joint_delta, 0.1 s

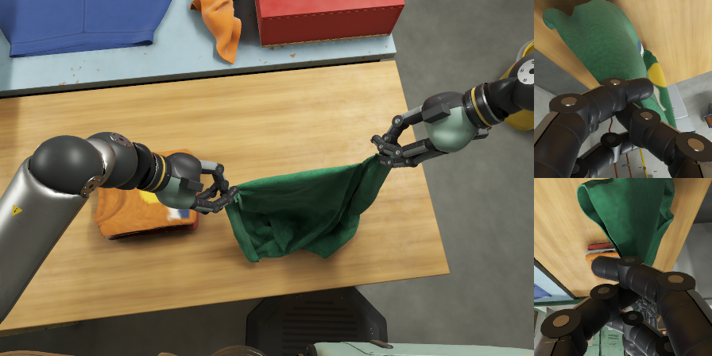R joints 115 41 -96 119 -51 30 -5, 440 5 322, -8 59 -80, -99 -14 0, 0, tips 0 5 141, 23 -13 140, 0 16 152, -23 -13 140. L joints 96 92 -83 129 -73 35 -64, 372 289 245, 3 -60 -80, 93 -27 24, 0, tips 0 3 143, 23 12 140, 0 -11 150, -23 12 140. Torso joints 706. Base. Camera 196 211 913, 30 0 -95, 3 -100 1

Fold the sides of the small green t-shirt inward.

R496466462463507467472500t500514489i500500500m500469487r500500500 L480471485474511452461500t500480486i500500500m500525489r500500500 T499
